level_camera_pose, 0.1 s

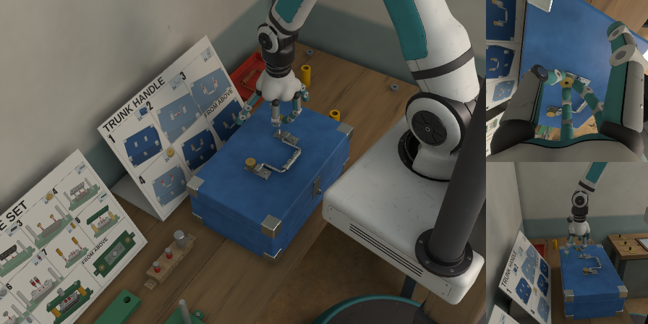R 37 1013 1035, 1 100 0, 41 0 -91, 19, tips 0 -18 146, 89 -29 145, 10 13 147, -11 14 146, -94 -31 143. Base. Camera 1213, -4 75 66, 100 5 0
R509753509501600500541500409019t500500500i500500500m500500500r500500500l500500500 B500500500

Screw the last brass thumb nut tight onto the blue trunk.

R509754505500600500548500412004t500507497m495494496r505495496l503501501
